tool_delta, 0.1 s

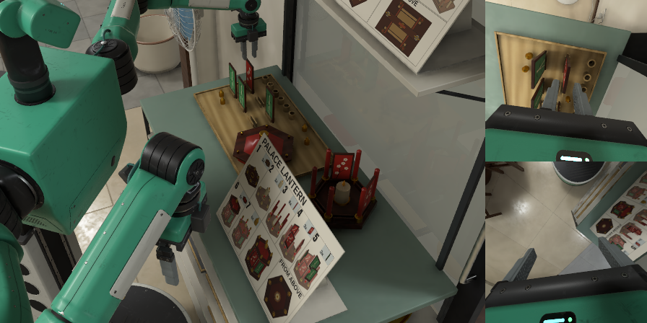R -111 756 562, 0 100 0, 31 0 95, 110. L 3 1066 1620, 1 100 0, 93 -1 37, 25. Base. Camera 2064, -1 70 72, 100 2 0

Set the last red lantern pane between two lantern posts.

R500500500500500500500 L500500506500500500500 B500500500
